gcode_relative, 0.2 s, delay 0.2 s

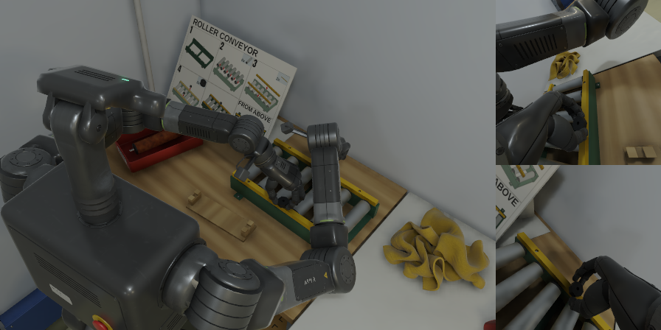R 620 -142 81, 0 0 -100, 100 8 0, 28, tips 14 25 124, 24 69 126, 6 67 126, -10 43 56, -22 42 51. L 442 -111 81, 0 1 -100, -29 96 1, 19, tips 17 -31 123, 24 -64 125, 7 -67 125, -10 -42 56, -22 -42 51. Base. Camera -247 -435 1026, 58 36 -73, 54 -84 1

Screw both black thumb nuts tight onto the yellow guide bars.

T1 G91 G1 X-0.2 Y-0.5 Z-1.0 A0.3 B0.3 C20.2 S31.8
T1 M100 (thumb) 0.9 0.5 0.0
T1 M100 (index) -1.0 -0.6 0.0
T1 M100 (ring) 0.0 -3.0 3.2
T1 M100 (little) 0.3 -2.3 3.6
T2 G91 G1 X0.2 Y0.2 Z0.0 A0.0 B0.5 C-20.2 S4.5
T2 M100 (thumb) -1.8 0.0 0.9
T2 M100 (ring) 0.5 -1.5 -0.6
